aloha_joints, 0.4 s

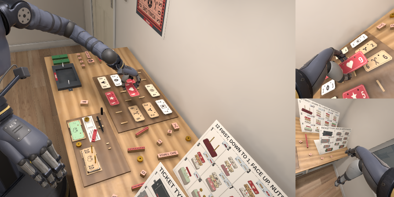R joints 72 44 -49 108 54 -97 47, 572 -214 407, 0 0 -100, 100 0 0, 96, tips 15 -12 123, 21 106 124, 4 106 125, -13 107 122, -28 104 102. L joints -1 61 -12 106 21 -74 75, 468 493 126, 2 3 -100, -67 -74 -3, 47, tips 15 -14 124, 24 -76 125, 7 -76 125, -10 -42 56, -22 -42 51. Torso joints 791. Base. Camera 880 -425 882, -24 73 -64, 92 39 10
[-0.020, 1.063, -0.216, 1.856, 0.363, -1.285, 1.308, 0.49, 0.015, -0.014, 0.124, 0.024, -0.076, 0.125, 0.007, -0.076, 0.125, -0.010, -0.042, 0.056, -0.022, -0.042, 0.051, 1.250, 0.776, -0.850, 1.891, 0.951, -1.702, 0.826, 1.00, 0.015, -0.012, 0.123, 0.021, 0.106, 0.124, 0.004, 0.106, 0.125, -0.013, 0.107, 0.122, -0.028, 0.104, 0.102, 0.791, 0.000, 0.000, 0.000]

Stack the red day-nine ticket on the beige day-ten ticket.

[0.125, 0.888, -0.389, 1.994, 0.201, -1.541, 1.381, 0.34, 0.016, -0.026, 0.123, 0.023, -0.070, 0.125, 0.006, -0.071, 0.124, -0.010, -0.042, 0.056, -0.022, -0.042, 0.051, 1.251, 0.776, -0.850, 1.890, 0.952, -1.701, 0.826, 1.00, 0.015, -0.012, 0.123, 0.021, 0.106, 0.124, 0.004, 0.106, 0.125, -0.013, 0.107, 0.122, -0.028, 0.104, 0.102, 0.791, 0.000, 0.000, 0.000]
